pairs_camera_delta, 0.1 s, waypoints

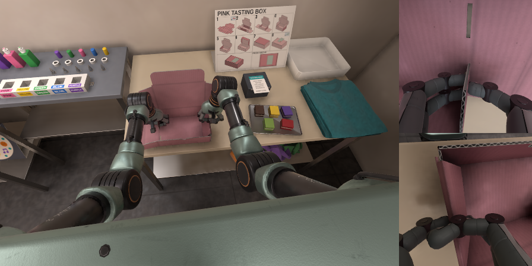R 22 -49 828, -28 49 82, -96 -11 -25, 3, tips 0 -29 127, 12 -22 89, -12 5 148. L -190 -46 868, 9 27 96, -99 13 5, 0, tips 0 10 129, 12 -5 131, -12 -5 132. Base. Camera 747, 0 -49 -87

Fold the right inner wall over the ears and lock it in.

R: position x=+0 y=+12 z=+13 rotation rx=-0.6 ry=-0.7 rz=+0.4 grip=-1 thumb thumb_x=+0 thumb_y=+3 thumb_z=+0 index index_x=+0 index_y=+6 index_z=+15 middle middle_x=-1 middle_y=-1 middle_z=+0 | L: position x=+1 y=-1 z=+2 rotation rx=+0.3 ry=-0.1 rz=+0.0 thumb thumb_x=+0 thumb_y=-9 thumb_z=-6 index index_x=+0 index_y=+6 index_z=-3 middle middle_x=+0 middle_y=+9 middle_z=-6 | base forward=+0 left=+0 turn_left=+0.0
